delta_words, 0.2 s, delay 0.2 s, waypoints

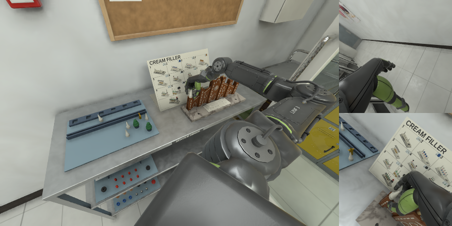R 118 434 567, -12 99 -9, -67 -1 74, 20, tips 15 22 124, 15 72 125, 7 43 73, -10 40 64, -22 40 58. L -492 308 -310, -1 100 0, 99 1 -10, 96, tips 15 12 123, 21 -106 124, 4 -106 125, -13 -107 122, -28 -104 102. Base. Head -52 46. Camera 564, 0 72 70, 100 0 0

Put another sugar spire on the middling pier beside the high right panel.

R left 23 up 22 near 8 tipaway 0 open 1t500500500i500500500m500500500r500500502l501499501 L left 1 tipaway 0 B501500500
